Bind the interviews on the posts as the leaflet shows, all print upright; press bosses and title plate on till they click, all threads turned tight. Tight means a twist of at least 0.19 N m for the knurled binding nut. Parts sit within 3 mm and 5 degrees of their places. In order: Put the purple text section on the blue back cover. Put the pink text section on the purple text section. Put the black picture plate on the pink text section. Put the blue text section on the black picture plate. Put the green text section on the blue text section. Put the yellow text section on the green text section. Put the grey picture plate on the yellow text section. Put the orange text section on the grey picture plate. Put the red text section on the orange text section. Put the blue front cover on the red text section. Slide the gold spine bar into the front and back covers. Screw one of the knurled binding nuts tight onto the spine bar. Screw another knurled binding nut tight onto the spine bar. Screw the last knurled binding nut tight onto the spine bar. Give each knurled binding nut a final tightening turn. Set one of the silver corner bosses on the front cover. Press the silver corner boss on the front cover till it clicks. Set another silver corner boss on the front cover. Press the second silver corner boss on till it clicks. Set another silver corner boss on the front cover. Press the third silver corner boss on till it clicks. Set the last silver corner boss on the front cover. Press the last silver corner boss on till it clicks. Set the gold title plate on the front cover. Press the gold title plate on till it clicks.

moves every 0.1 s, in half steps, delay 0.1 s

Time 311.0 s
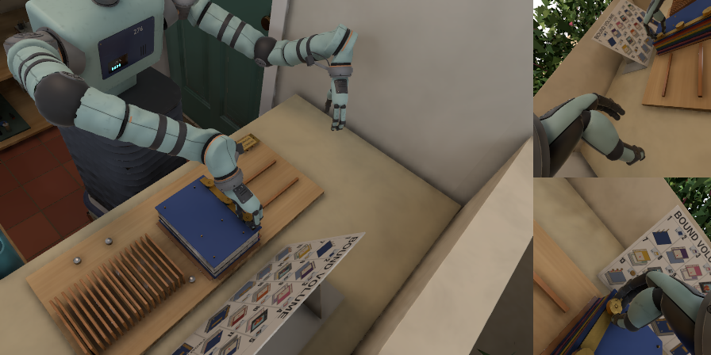C551 R509689369500600499575499434016t506524604i519555605m504550603e424612378 L566672444500600500482500598060t513497604i518424605m504424605e519666510

R499486504t505493500i500507500m500510501
R497476503500498500500t506492500i501506500m501512501
R495478503500490500500t504494500m501510501
R491486508500480500500t502498501m501504501e491496492
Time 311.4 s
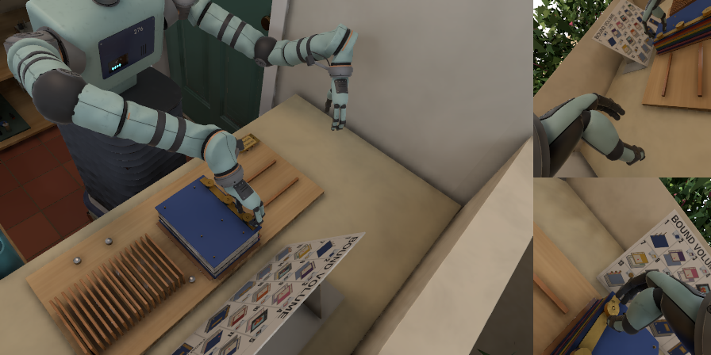C551 R509686369500600499576499435032t512517604i520561605m505561604e423611378 L566672444500600500482500598060t513497604i518424605m504424605e519666510

R483490517502460501500
R477490522502442501500
R473492524500434500500
R473494524500430500500
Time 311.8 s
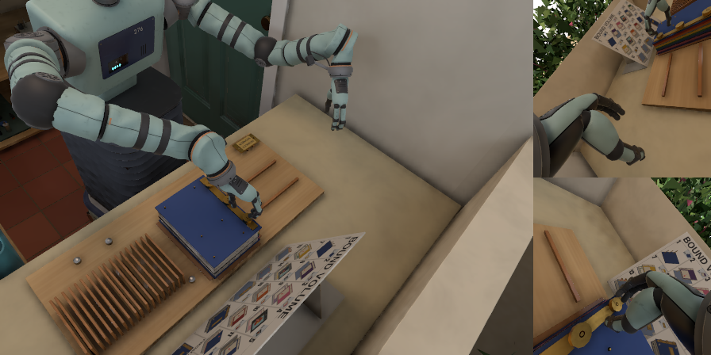C551 R505684373500600500593500464034t513516605i520562605m505563605e416611374 L566672444500600500482500598060t513497604i518424605m504424605e519666510

R474498525500430500500
R474500525501432498500
R473502527503432500500
R474504525502434501500
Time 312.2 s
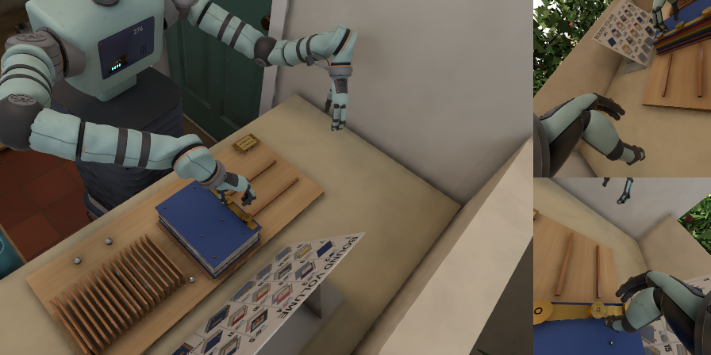C551 R500685378500600499599500516034t513516605i520562605m505563605e407618368 L565672444500600500482500598060t513497604i518424605m504424605e519666510

R480508518502450501500
R488512511502470501500
R494514508502486501500
R496514505
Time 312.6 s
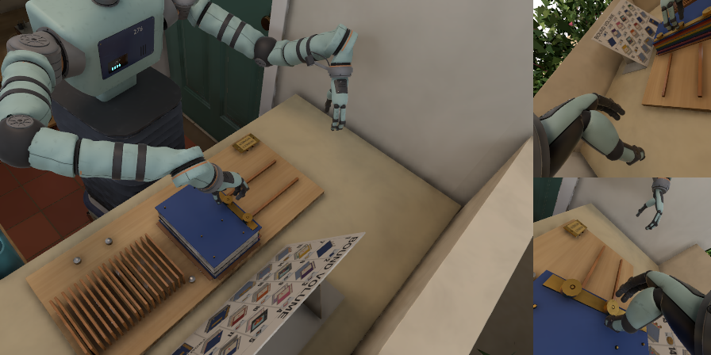C551 R497687382500600500589500546034t513516605i520562605m505563605e405627365 L565672444500600500482500598060t513497604i518424605m504424605e519666510

R497508503500496500500
R497502500500488500500
R499500502500464500500
R499498502500444500500e534534509
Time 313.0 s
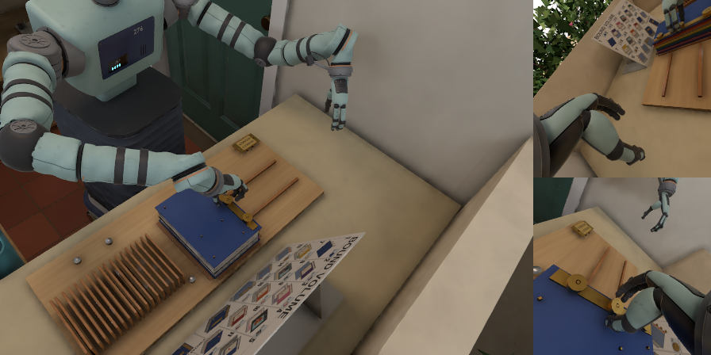C551 R496689382500600500584501554034t513516605i520562605m505563605e406630365 L565672444500600500482500598060t513497604i518424605m504424605e519666510

R499498502501460498500
hold
hold
hold
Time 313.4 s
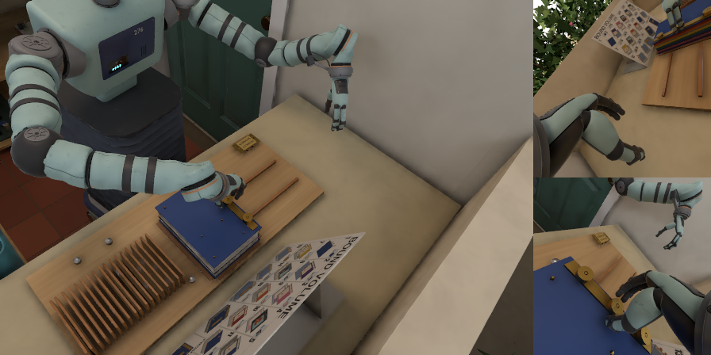C551 R497690382500600500569499572034t513516605i520562605m505563605e410634366 L566672444500600500482500598060t513497604i518424605m504424605e519666510

hold
hold
hold
hold
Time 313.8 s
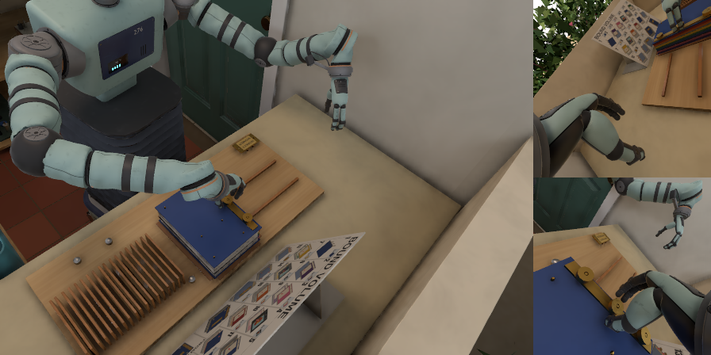C551 R497689382500600500570500572034t513516605i520562605m505563605e410634366 L566672444500600500482500598060t513497604i518424605m504424605e519666510

R497496503t500507500i500495500m500495500
R497496503499500502500i500490500m500489500
Ri500493500m500490500
R499496502498504499500t500505500i500495500m500495500
R499496502498520499500t500501500i500499500m500500499
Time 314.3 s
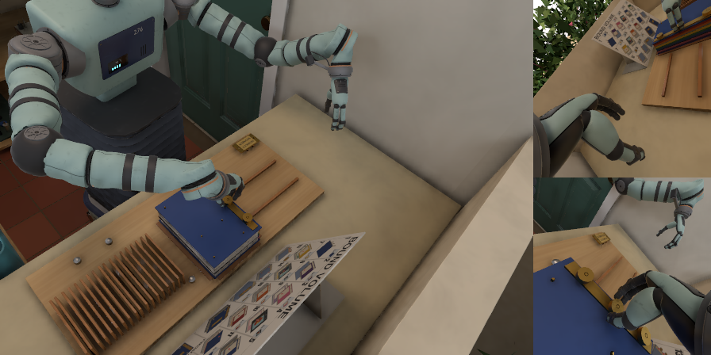C551 R497689382500600500570500572021t513522605i520555605m506555605e410634366 L565672444500600500482500598060t513497604i518424605m504424605e519666510

R497496500500538500500t501511497i499495499m500496498
R496496502500548500500t502520493i498491497m499492496
R497496503500548500500t503525490i498488496m499489496e489464501
R499496502501540498500
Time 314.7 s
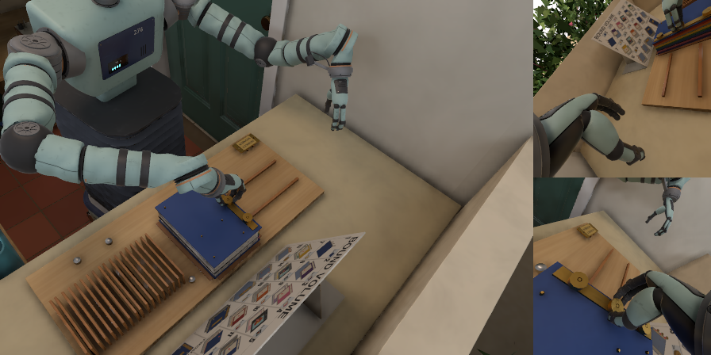C551 R497689382500600499585501552017t511524604i520554605m505554605e406630365 L565672444500600500482500598060t513497604i518424605m504424605e519666510

R499496502501534498500t506524491i498487496m500487495
R500496503500530500500t508524491
R500496503500528500500
R499496502500530500500
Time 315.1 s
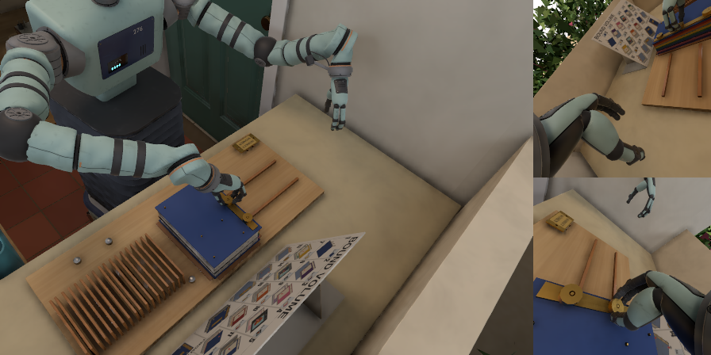C551 R497689382500600500596500527015t508525604i520552605m506553605e405623366 L565672444500600500482500598060t513497604i518424605m504424605e519666510

R499496502500530500500t510522492i498490496m498489495
R499496502497530500500t510519493i498491497m498490496
R499496502499530502500t511518494i498492497m499491496e517472514
R499496502500532500500t511517495m499491497
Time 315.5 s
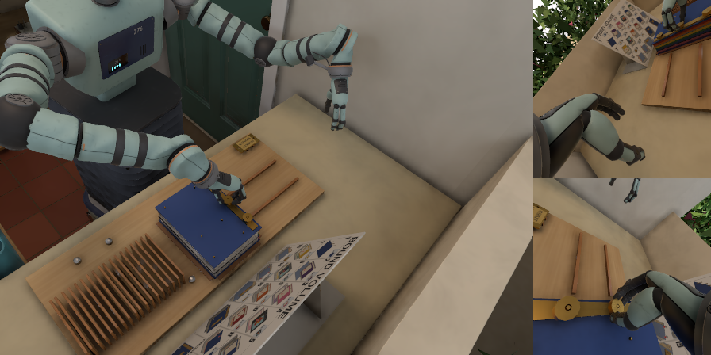C551 R497689382500600499600500505016t508525604i521552605m505553605e406617368 L565672444500600500482500598060t513497604i518424605m504424605e519666510

R499496502500530500500t511518494
R499496504500518500500t512519494
Rt511519494m500494497
R499496502t507520493i497490497m501493497
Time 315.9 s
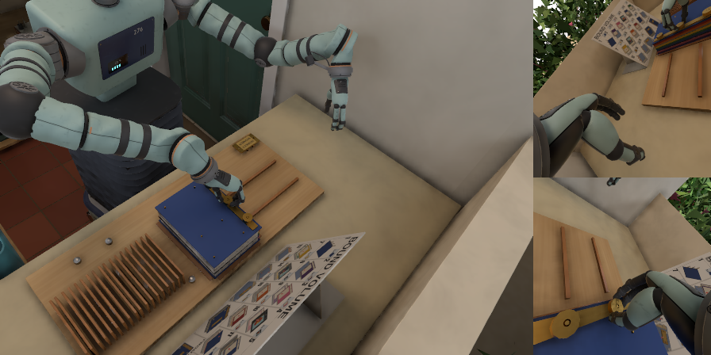C551 R497689382500600500599500486016t513524604i521553605m504552605e408613370 L565672444500600500482500598060t513497604i518424605m504424605e519666510

Rt505522492i497489496m501491496
Rt504523491i497488496m500490496
R499496502500506500500
R499496502500512500500
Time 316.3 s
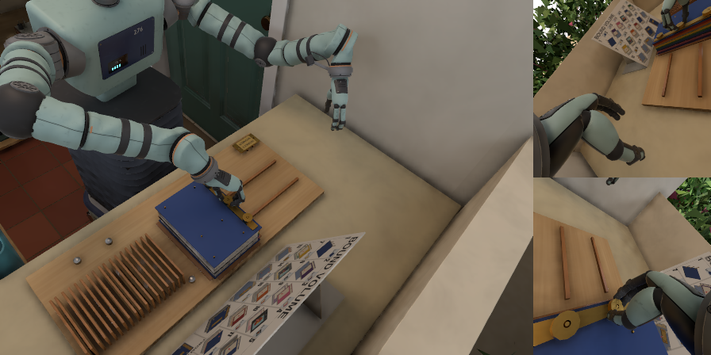C551 R497689382500600500599500485016t515524604i520553605m505552605e408613370 L565672444500600500482500598060t513497604i518424605m504424605e519666510

R499496502500516500500
R499496502500516500500
R498498499498514499500t505522492i498489496m500491496
R498498499498514499500t506521493
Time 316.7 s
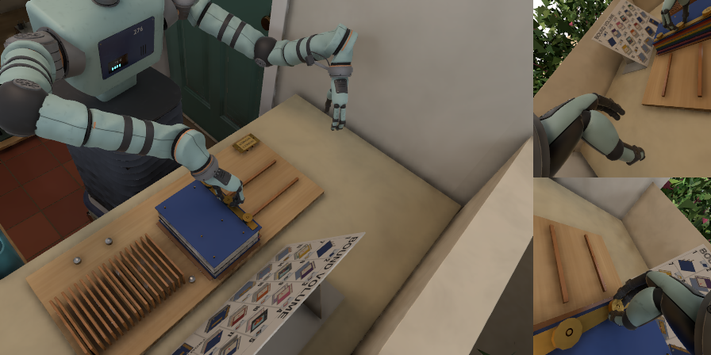C551 R497689382500600500597500475016t513524604i520553605m504552605e409612371 L566672444500600500482500598060t513497604i518424605m504424605e519666510

R498496499500514500500t506520493i498490497
R498496499500514500500t506519494i498491497m501492497
Rt506518494
R498498499500504500500t507517494i498492497m501493497
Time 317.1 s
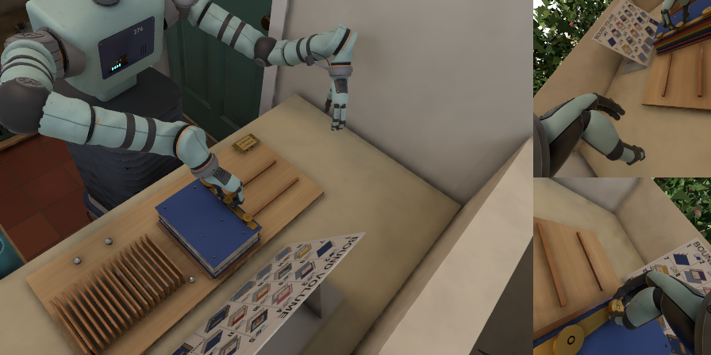C551 R497689382500600500594500466016t512524604i521552605m505553605e410612371 L566672444500600500482500598060t513497604i518424605m504424605e519666510

Rt507516495
Rt507515495i497493497
R497496500500502500500t507520493i497490496m499492496
R499496502500506500500t506522492i497489496m499491496
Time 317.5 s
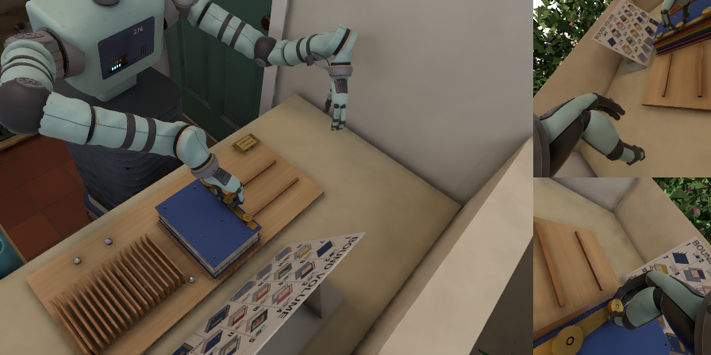C551 R497689381500600500594500465017t513524604i520553605m506552605e410612371 L565672444500600500482500598060t513497604i518424605m504424605e519666510

R497496503500512500500t506525491i498487496m499490496
R497496503500514500500t506526490
R499496502500514500500i498486495
R499498502500514500500t507525490
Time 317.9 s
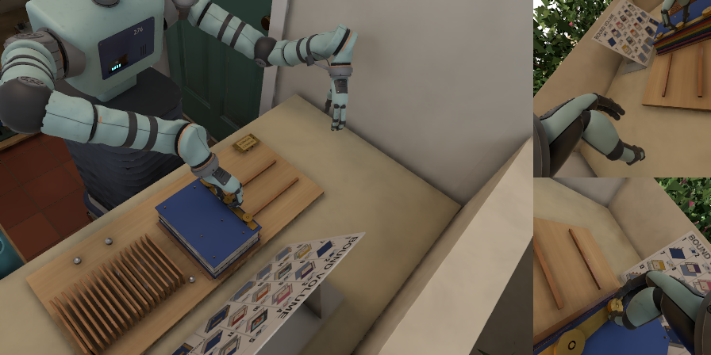C551 R497689381500600500591500458015t512524604i520553605m505552605e411611372 L565672444500600500482500598060t513497604i518424605m504424605e519666510

R499498502500514500500t507523491i498487495m500491496
R499496502500514500500t508522492i498488496m500492496
R499496502500514500500t508521492i498489496e515494510
Rt508520493m500492497
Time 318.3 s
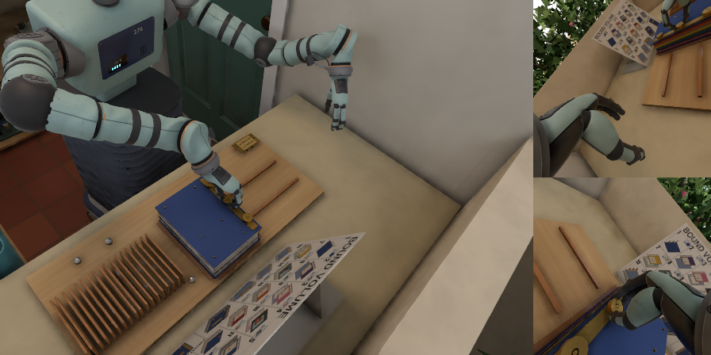C551 R497689381500600500586500449015t511524604i520553605m505552605e413611373 L565672444500600500482500598060t513497604i518424605m504424605e519666510

Rt509519493m500493497
hold
Rt509519494i498490497
R499498504498502499500
R499496504498508499500
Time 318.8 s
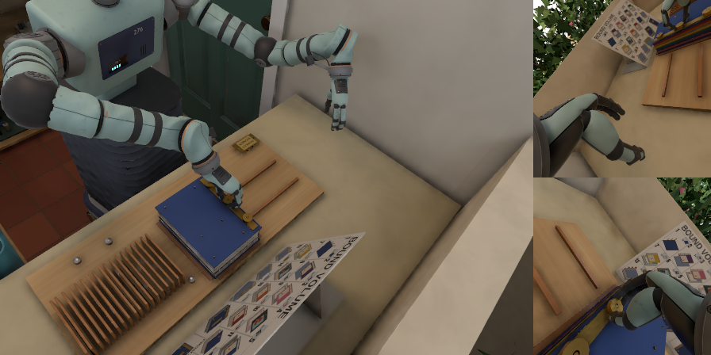C551 R497689381500600500585500447016t511524604i520553605m506552605e413610373 L565672444500600500482500598060t513497604i518424605m504424605e519666510

R500496503500512500500
R500498503500514500500
R499498504500514500500
R500496503500516500500t511518494i498491497m499493497
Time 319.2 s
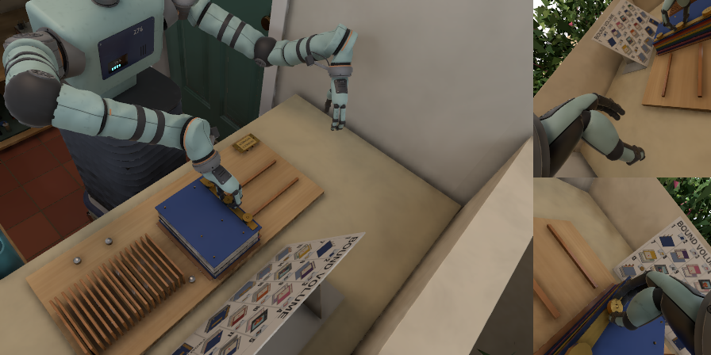C551 R497689382501600500580499440016t510524604i520553605m506552605e415609374 L565672444500600500482500598060t513497604i518424605m504424605e519666510

R499496502500516500500
R499498502500514500500
R500498503500514500500
hold
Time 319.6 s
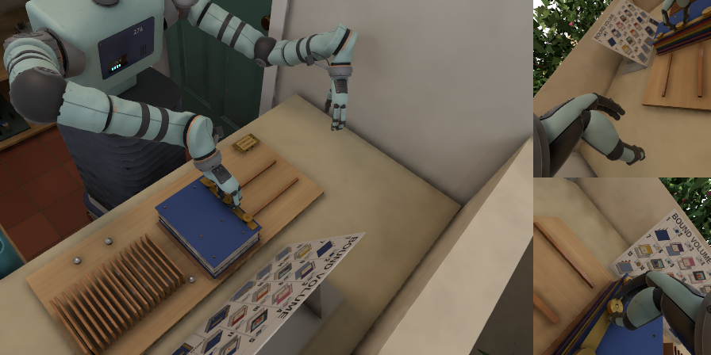C551 R497689381500600500574500432016t510524604i520553605m505552605e417609375 L565672444500600500482500598060t513497604i518424605m504424605e519666510

Rt512519493i498490496
hold
hold
R499496504500508500500t514523491i497489496m499491496
R499496504500512500500t514526490i497487496m499490496
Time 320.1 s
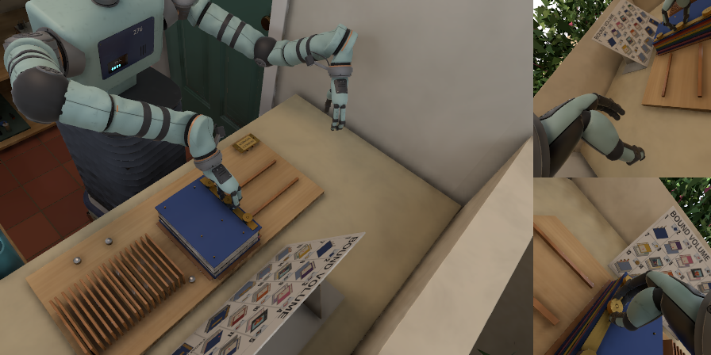C551 R496689381500600500572500430016t510524604i520552605m505552605e417609376 L565672444500600500482500598060t513497604i518424605m504424605e519666510

R500496503500512500500t514526489i497487495
R500496503500512500500i498486495
R502496504500514500500t514525490m500493497
R502496504500512500500t514523491i498487495m501494497
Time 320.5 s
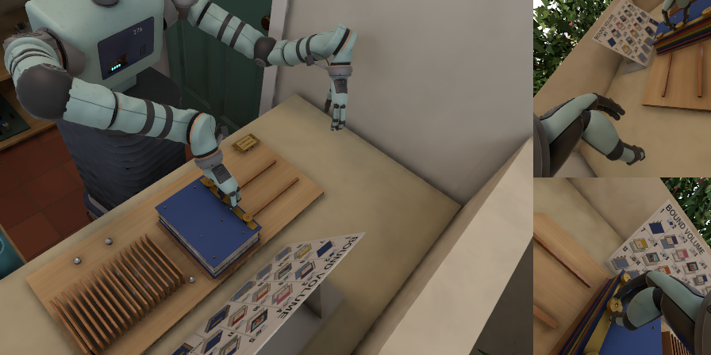C551 R496689381500600500566500424014t510525604i520553605m504550604e419608377 L565672444500600500482500598060t513497604i518424605m504424605e519666510

R502496504500508500500t513521492m501495498
Rt512518494i497489496m501496499
Rt511517495i497490497m500497499
Rt511515495
Rt508511497i498493498m500498499
R502496504500498500500t503504499i499497499m500499499
